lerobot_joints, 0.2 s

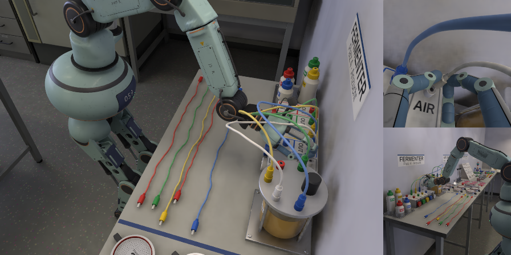R joints 16 53 91 -10 -45 90, 736 -194 131, 95 -16 -29, -13 -99 11, 6, tips 0 -17 145, 5 5 142, -6 6 144. Torso joints 289. Base. Camera 602 -827 756, -23 69 -69, 95 31 -1
{"j1.pos": 16.2, "j2.pos": 53.5, "j3.pos": 91.2, "j4.pos": -9.9, "j5.pos": -45.3, "j6.pos": 90.3, "grip.pos": 4, "thumb_x.pos": 0.0, "thumb_y.pos": -17.4, "thumb_z.pos": 145.5, "index_x.pos": 5.3, "index_y.pos": 4.9, "index_z.pos": 141.9, "middle_x.pos": -5.9, "middle_y.pos": 5.7, "middle_z.pos": 143.5, "t1.pos": 288.7, "forward.pos": 0.0, "left.pos": 0.0, "turn_left.pos": 0.0}

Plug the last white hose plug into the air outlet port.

{"j1.pos": 16.2, "j2.pos": 54.6, "j3.pos": 90.5, "j4.pos": -9.8, "j5.pos": -45.3, "j6.pos": 90.0, "grip.pos": 5, "thumb_x.pos": 0.0, "thumb_y.pos": 2.9, "thumb_z.pos": 134.3, "index_x.pos": -12.0, "index_y.pos": -7.1, "index_z.pos": 128.6, "middle_x.pos": 14.3, "middle_y.pos": -8.4, "middle_z.pos": 127.3, "t1.pos": 288.7, "forward.pos": 0.0, "left.pos": -0.1, "turn_left.pos": 0.0}
